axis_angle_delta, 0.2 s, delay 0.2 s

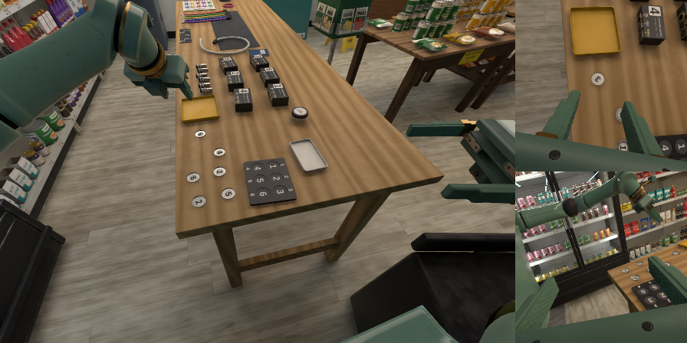R 307 -330 261, 38 92 -7, 92 -38 0, 110. L 713 7 198, 51 -21 -83, -39 -92 -1, 51. Camera 178 -25 482, 62 -21 -76, -32 -95 0

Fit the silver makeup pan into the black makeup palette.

right position: 0.0 0.0 -3.9; rotation: -0.17 -0.92 0.35 0.1
left position: 0.1 0.0 -4.0; rotation: -0.42 0.91 0.00 0.7
